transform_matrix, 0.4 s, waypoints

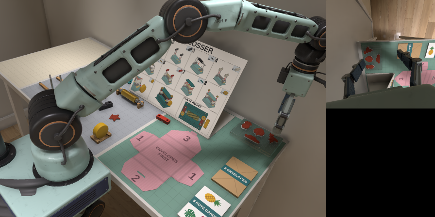R 568 -345 150, 0 0 -100, -97 -23 0, 110. Base. Camera -168 -470 641, 62 50 -60, 67 -74 8
matrix: 0.232 -0.973 -0.002 0.568 -0.973 -0.232 0.001 -0.345 -0.001 0.002 -1.000 0.150; gripper: 0.110
base: 0.000 0.000 0.000

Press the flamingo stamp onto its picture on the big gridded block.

done
